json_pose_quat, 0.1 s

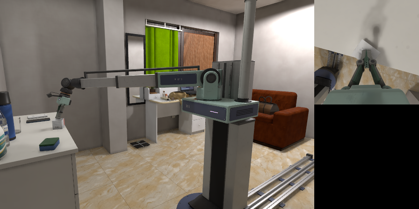R 823 -576 926, 36 12 -93, 31 -95 0, 0. Base. Camera 923 765 1212, -54 -82 -17, -84 55 0
{"arm": {"position": [0.823, -0.576, 0.926], "rotation": [0.031, -0.969, -0.155, -0.190], "gripper": 0.000}, "base": [0.000, 0.000, 0.000]}

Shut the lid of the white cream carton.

{"arm": {"position": [0.823, -0.576, 0.924]}}
